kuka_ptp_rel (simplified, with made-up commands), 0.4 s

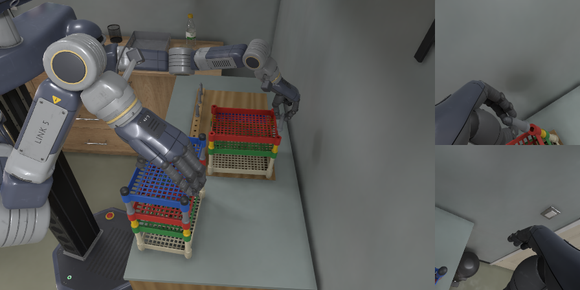R joints 29 102 -37 71 56 -113 27, 560 -209 525, 0 0 -100, 100 0 0, 96, tips 15 -12 123, 21 106 124, 4 106 125, -13 107 122, -28 104 102. L joints 23 87 -53 42 42 -77 26, 735 280 325, 1 0 -100, -97 -26 -1, 8, tips 15 -33 124, 23 -56 125, 6 -54 125, -10 -43 56, -22 -42 51. Torso joints 643. Base. Camera 733 -520 945, -19 68 -71, 95 30 4

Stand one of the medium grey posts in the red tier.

L: PTP_REL {A1 0.26, A2 -0.84, A3 -0.06, A4 0.38, A5 -0.32, A6 0.53, A7 0.09}
L: GRIP(0.0)
